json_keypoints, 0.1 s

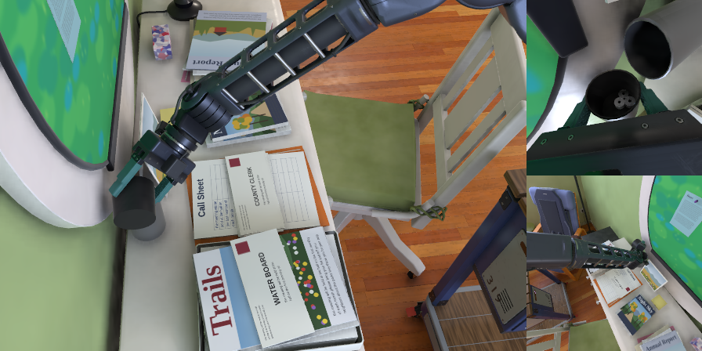R 1116 -228 175, 70 55 -46, -49 -10 -86, 75. Camera 933 286 897, -7 -59 -80, -99 12 0
{"arm": {"points": [1031.8, -293.4, 230.1, 1139.3, -223.3, 215.8, 1092.1, -232.6, 133.6]}}

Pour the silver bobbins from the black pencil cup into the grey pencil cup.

{"arm": {"points": [1032.7, -309.2, 217.9, 1137.5, -237.3, 210.4, 1094.6, -232.9, 136.8]}}
